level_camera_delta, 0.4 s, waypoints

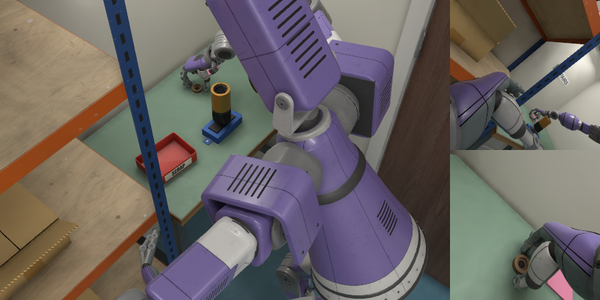R -128 1153 1237, 0 100 0, -90 0 43, 47, tips 15 16 124, 24 78 125, 6 79 125, -10 40 66. L -126 940 517, 47 3 88, 88 8 -47, 96, tips 15 12 123, 21 -106 124, 4 -106 125, -13 -107 122. Base. Camera 1170, -2 77 64, 100 3 0

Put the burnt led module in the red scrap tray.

R500500500500500500492t500503500i500496500m500495500r500500500 L500500500 B500500500
